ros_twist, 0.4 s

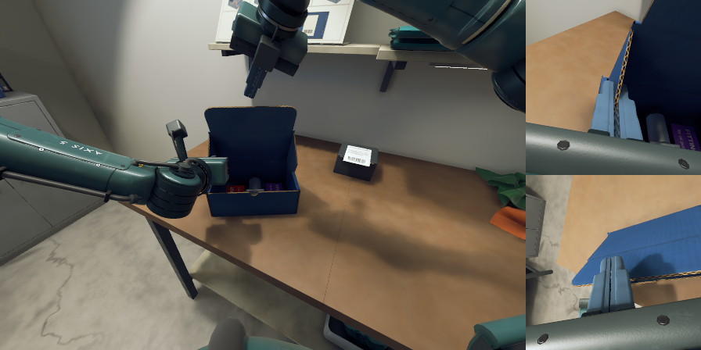R 519 -50 305, 48 29 -83, -9 -92 -37, 0. L 532 54 142, 93 -13 -33, -14 -99 -1, 2. Base. Head -9 36. Camera 115 -13 391, 80 -12 -59, -15 -99 0

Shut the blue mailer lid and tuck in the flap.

right_twist: {linear: {x: 0.008, y: 0.048, z: -0.096}, angular: {x: 0.32, y: 0.30, z: 0.12}}
right_gripper: {position: 0.005}
left_twist: {linear: {x: 0.000, y: 0.000, z: 0.000}, angular: {x: 0.00, y: 0.00, z: 0.00}}
left_gripper: {position: 0.003}
cmd_vel: {linear: {x: 0.000, y: 0.000}, angular: {z: 0.000}}
head: {pan: 0.00, tilt: 0.00}
